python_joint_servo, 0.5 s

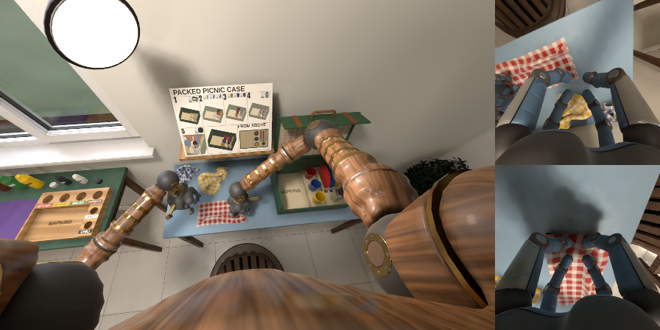R joints 16 68 -135 102 52 -56 -27, 418 -4 22, 0 0 -100, -69 72 0, 36, tips 0 -28 179, 28 0 179, 0 28 179, -27 0 179. L joints -91 -43 60 123 37 -96 -23, 443 264 139, 0 0 -100, -40 91 0, 36, tips 0 28 179, 28 0 179, 0 -28 179, -28 0 179. Torso joints 555. Base. Camera 105 -7 1005, 53 -7 -84, -13 -99 0
right.servo_j([0.281, 1.195, -2.359, 1.782, 0.916, -0.971, -0.468])
right.gripper.move(0.036)
right.move_thumb(0.000, -0.028, 0.179)
right.move_index(0.028, 0.000, 0.179)
right.move_middle(0.000, 0.028, 0.179)
right.move_ring(-0.027, 0.000, 0.179)
left.servo_j([-1.591, -0.754, 1.054, 2.138, 0.638, -1.676, -0.393])
left.gripper.move(0.036)
left.move_thumb(0.000, 0.028, 0.179)
left.move_index(0.028, 0.000, 0.179)
left.move_middle(0.000, -0.028, 0.179)
left.move_ring(-0.028, 0.000, 0.179)
torso.move(0.555)
base.move(0.000, 0.000, 0.000)

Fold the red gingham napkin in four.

right.servo_j([0.279, 1.186, -2.362, 1.769, 0.913, -0.965, -0.472])
right.gripper.move(0.035)
right.move_thumb(0.000, -0.027, 0.178)
right.move_index(0.026, 0.000, 0.178)
right.move_middle(0.000, 0.027, 0.178)
right.move_ring(-0.026, 0.000, 0.178)
left.move_index(0.027, 0.000, 0.179)
left.move_middle(0.000, -0.027, 0.179)
left.move_ring(-0.027, 0.000, 0.179)
